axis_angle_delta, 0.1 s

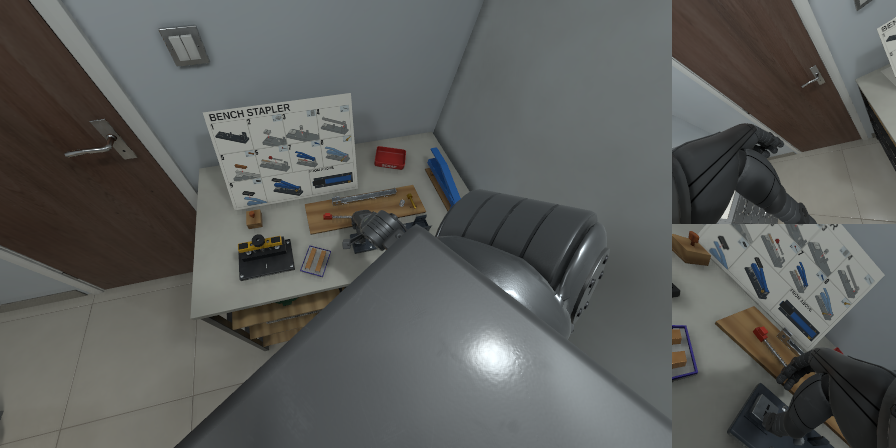R 336 -359 45, 0 -2 -100, 86 -50 1, 37, tips 13 15 104, 20 63 106, 5 64 106, -9 34 55, -18 33 49. L 461 340 447, 0 0 -100, -100 0 0, 81, tips 13 10 103, 18 -89 104, 3 -90 105, -11 -90 102, -24 -88 86. Base. Camera 101 -45 720, 38 -36 -85, -68 -73 0

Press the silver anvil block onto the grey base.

right position: 1.3 -1.0 -1.2; rotation: 0.99 0.13 0.01 1.0; gripper: 3.7; thumb: 0.0 0.0 0.0; index: 0.0 0.0 0.0; middle: 0.0 0.0 0.0; ring: 0.0 0.0 0.1; little: 0.1 0.0 0.1
left position: 0.1 0.0 0.0; rotation: 0.43 0.90 0.06 0.1
base: 0.0 0.0 0.0
